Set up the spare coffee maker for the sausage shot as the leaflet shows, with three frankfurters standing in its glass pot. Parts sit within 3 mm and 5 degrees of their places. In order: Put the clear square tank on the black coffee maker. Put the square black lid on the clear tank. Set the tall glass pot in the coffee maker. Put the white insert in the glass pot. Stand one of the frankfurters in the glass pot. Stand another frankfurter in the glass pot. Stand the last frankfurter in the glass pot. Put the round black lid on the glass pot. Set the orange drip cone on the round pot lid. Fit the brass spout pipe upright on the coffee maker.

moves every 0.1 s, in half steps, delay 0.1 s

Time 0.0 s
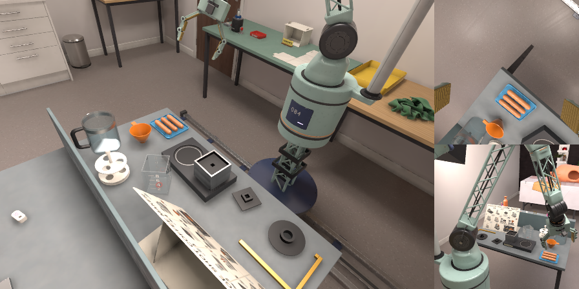C542 R481611542463590479590530468176e563429539

hold
R500502496
R500502491500498500500
R499502484
R499502479500496500500
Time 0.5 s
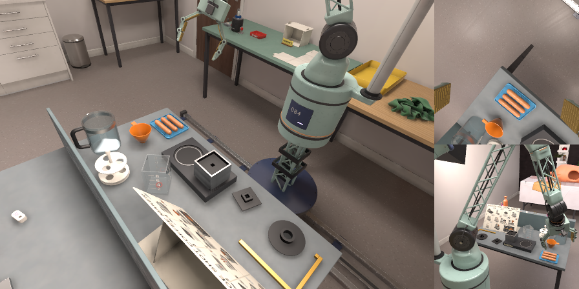C542 R481611541463590479590530468176e563430539

R498506463501492498500
R497510443501486498469
R495516417504480497500
R496518397507472499500
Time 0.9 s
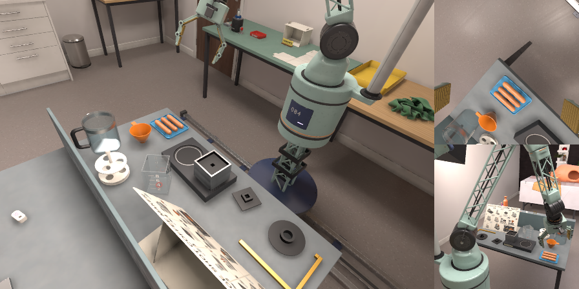C542 R480613531465591478593529476176e561430535

R495518390511466501500
R495516394511464501500
R496514406513466502500
R496514419513468505500
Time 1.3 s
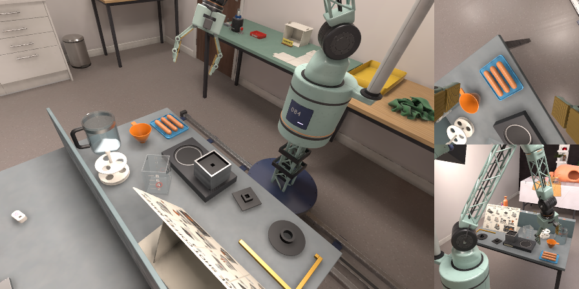C542 R479617508471593479595530503146e555431522

R498510436511474505500
R496506460507482504500
R496500480504490502500
R499498493
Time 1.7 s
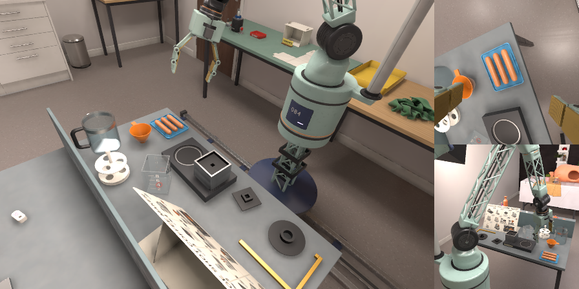C542 R479619495472594483592531522145e552432511

hold
hold
hold
hold
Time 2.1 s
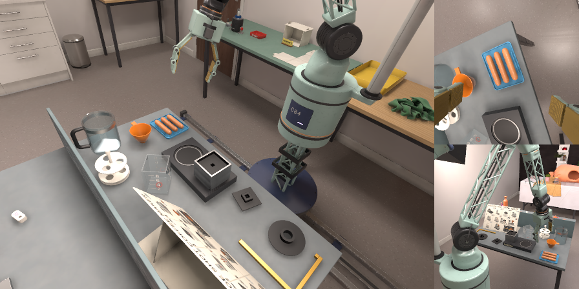C542 R479619495472594483592532522145e553432511

R499502497502498501500
R497504492504496502500
R498504486504492500500
R496506480506490501500
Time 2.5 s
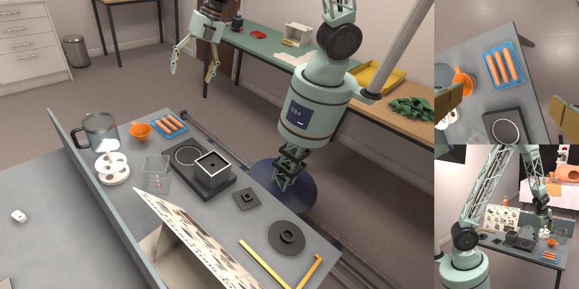C542 R478620494472594483592532525145e552432510

R497506474510490503500
R497508470512488504500
R497508467512484504500
R496508464512482504500
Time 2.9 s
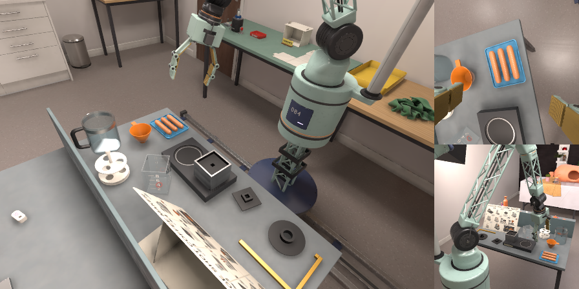C542 R478621489472595487589531534145e551433504

R496508460513482505500
R497506458513482506500
R497506458513482506500
R497504458513482505500
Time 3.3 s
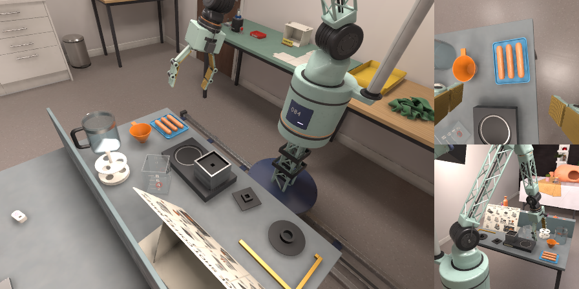C542 R477623479469595493581530551145e550435496

R497502456513482505500
R498502459513482505500
R498502463511484505500
R499500466509486504500
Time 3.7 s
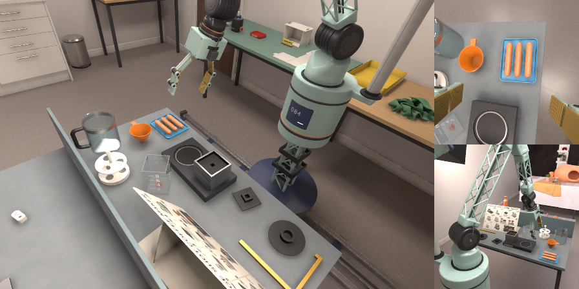C542 R477625470466594499572527564145e549436487

R499500470509488504500
R499500475507490504500
R498500481505492503500
R499500488502494501500
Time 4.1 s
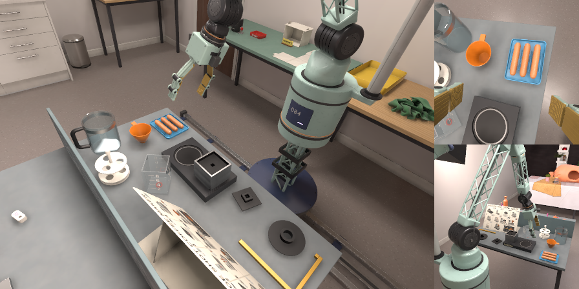C542 R477625464463593502565524572145e550437480

R501498494
hold
hold
R498500499500500500500
